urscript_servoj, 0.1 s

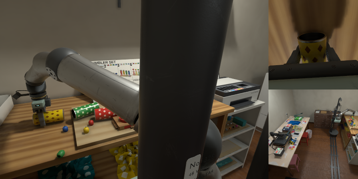R joints -40 66 -24 50 24 68 112, 647 356 21, 0 0 -100, 100 -4 0, 57. Torso joints 468. Base. Camera -148 221 419, 86 -40 -33, -42 -91 1
servoj([-0.6996, 1.1436, -0.4249, 0.8692, 0.4189, 1.1914, 1.9596])
rq_move(122)
set_torso([0.468])
set_base([0.000, 0.000, 0.0000])

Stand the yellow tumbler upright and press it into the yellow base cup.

servoj([-0.6894, 1.0806, -0.4141, 0.8961, 0.4349, 1.2064, 1.9565])
rq_move(146)
